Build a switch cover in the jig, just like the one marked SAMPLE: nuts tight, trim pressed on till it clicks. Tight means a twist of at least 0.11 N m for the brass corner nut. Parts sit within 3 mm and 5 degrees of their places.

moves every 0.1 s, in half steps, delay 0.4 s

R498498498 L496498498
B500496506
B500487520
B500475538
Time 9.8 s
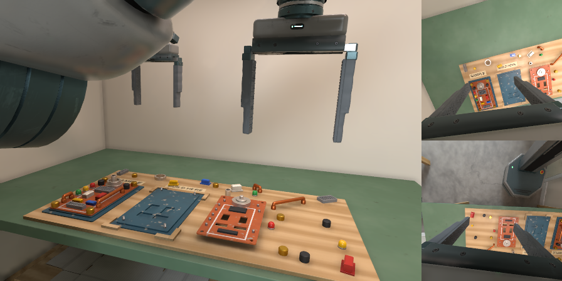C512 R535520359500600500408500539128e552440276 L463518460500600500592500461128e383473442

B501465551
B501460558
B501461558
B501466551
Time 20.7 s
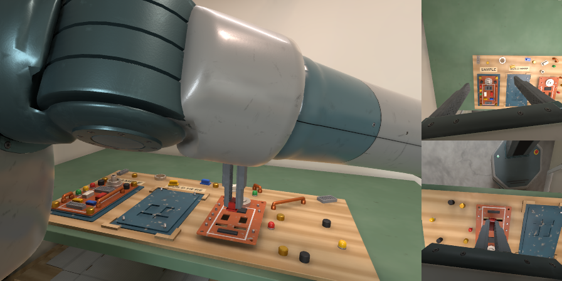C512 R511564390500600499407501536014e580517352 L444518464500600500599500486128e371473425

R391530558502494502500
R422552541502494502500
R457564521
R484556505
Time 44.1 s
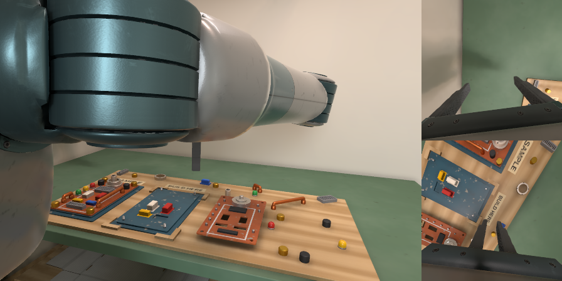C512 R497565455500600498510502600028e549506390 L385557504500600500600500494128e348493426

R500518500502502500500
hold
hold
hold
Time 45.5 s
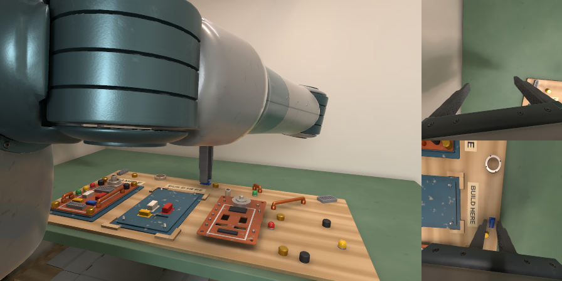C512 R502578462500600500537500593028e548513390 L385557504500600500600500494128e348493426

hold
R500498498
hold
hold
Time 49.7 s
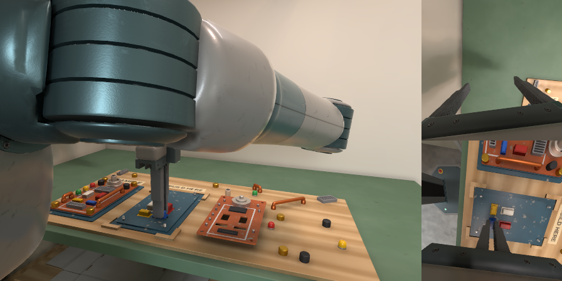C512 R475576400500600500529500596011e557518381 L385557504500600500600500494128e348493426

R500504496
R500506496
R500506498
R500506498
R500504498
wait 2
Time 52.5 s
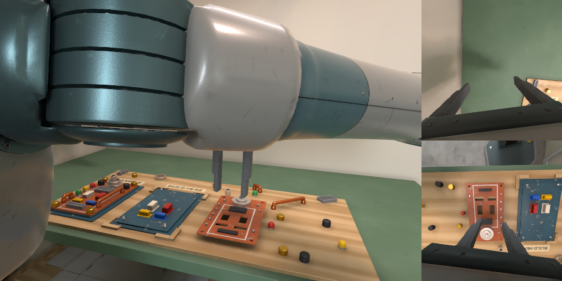C512 R520566406499600500407500537059e583508349 L385557503500600500600500494128e348493426

hold
hold
hold
hold
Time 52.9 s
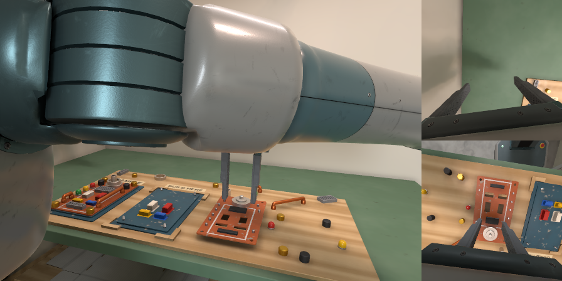C512 R522569407500600500405500530059e583509348 L385557504500600500600500494128e348493426

hold
hold
R496498498
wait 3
R498514498500498500500
R498528496
R498536496
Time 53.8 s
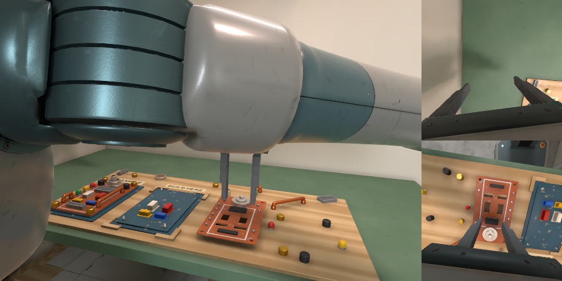C512 R522570407500600500405500530059e583509349 L385557504500600500600500494128e348493426

R498530498
R498520498
hold
hold
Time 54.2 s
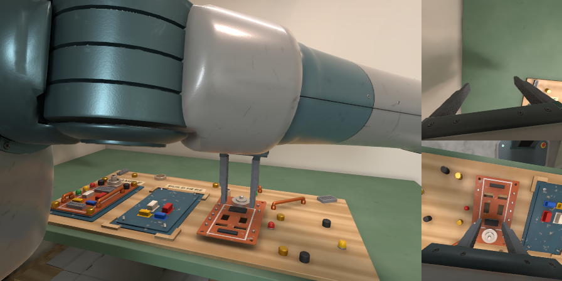C512 R522573407500600500404500530059e583511348 L385557504500600500600500494128e348493426

hold
R498500498500500500460
R498500498500500500460
R498502500500500500460
R500502498500500500490
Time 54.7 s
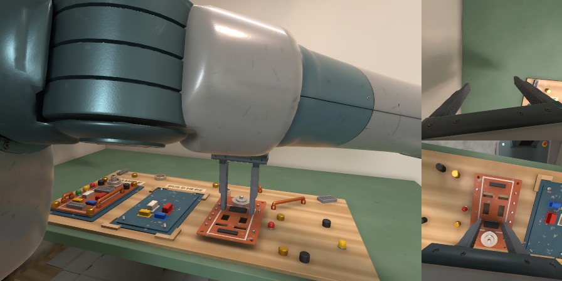C512 R521576407500600500404500530059e583512348 L385557503500600500600500494128e348493426

R500502498500500500490
R500504498500500500490
hold
hold
R498480498
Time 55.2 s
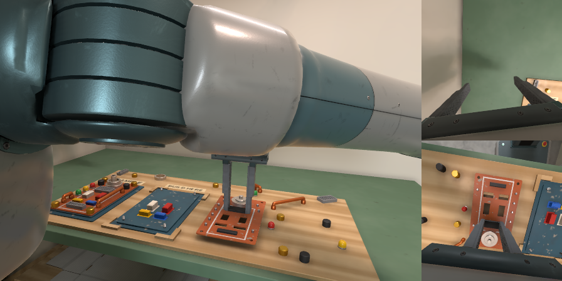C512 R521576407500600500404500529042e583512348 L385557503500600500600500494128e348493426

R494456500e497478512
R469432510e484470539
R435426518
R399446528
R378470535
R366488540
R362496542
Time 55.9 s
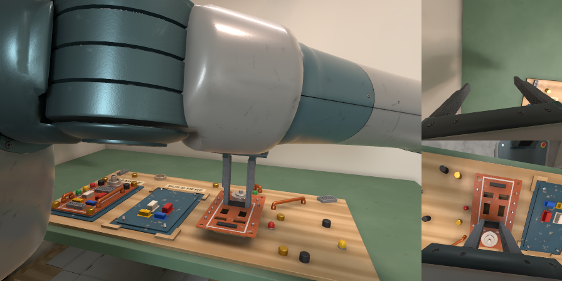C512 R520571407500600500405500530042e583509349 L385557504500600500600500494128e348493426

R362500540
R370508538e400510600
R399528528e422518571
R435548518e450530539
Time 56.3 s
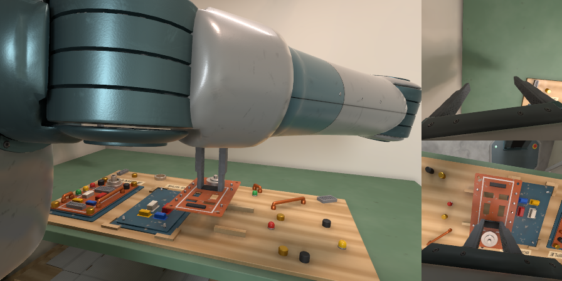C512 R499564414500600500404500530042e568508372 L385557504500600500600500494128e348493426

R468548506e475530516
R490534501
hold
R500506498
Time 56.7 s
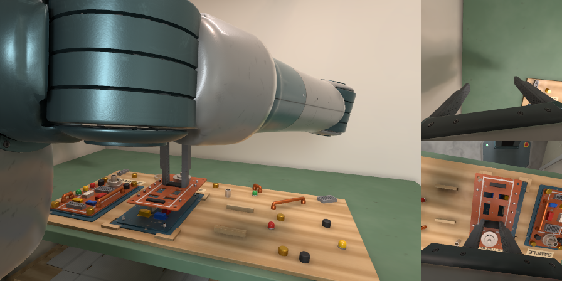C512 R479567420501600499404501530042e554511386 L385557504500600500600500494128e348493426

hold
hold
hold
hold
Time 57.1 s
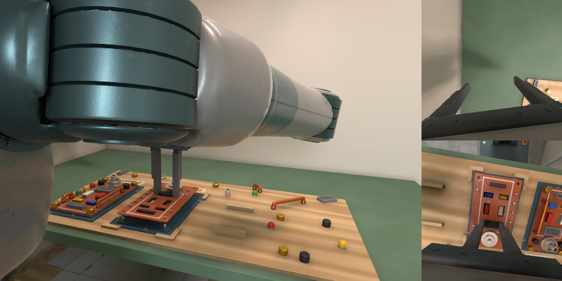C512 R476573421500600500404500530042e553514386 L385557504500600500600500494128e348493426

hold
hold
R502496498
hold
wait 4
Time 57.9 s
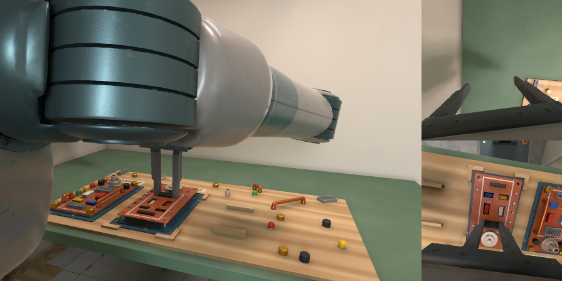C512 R476573421500600500404500529042e553514386 L385557504500600500600500494128e348493426

hold
R500500498502500498500
R500502498504502498500
R500508498
R500516498
R500520498
R500518498
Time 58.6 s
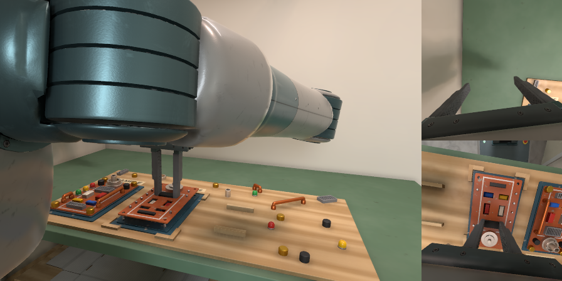C512 R476573421501600501405500530042e553514386 L385557504500600500600500494128e348493426

R500512498
hold
hold
hold
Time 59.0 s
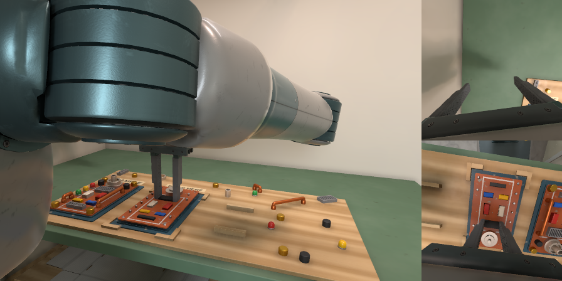C512 R476576421501600502405500530042e553516385 L385557504500600500600500494128e348493426

hold
R500500498502500498514
R500500498502500498507
hold
hold
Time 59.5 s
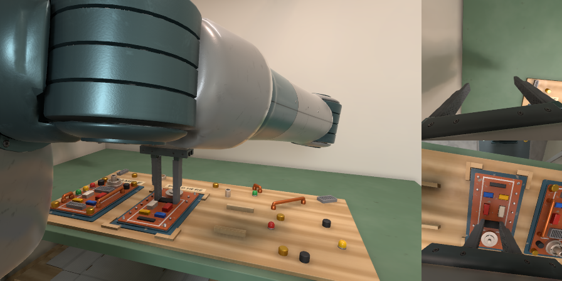C512 R476577421500600501405500530042e553516385 L385557504500600500600500494128e348493426

R500490498
R500470498
R510444495500496500500
R527418490500488500500
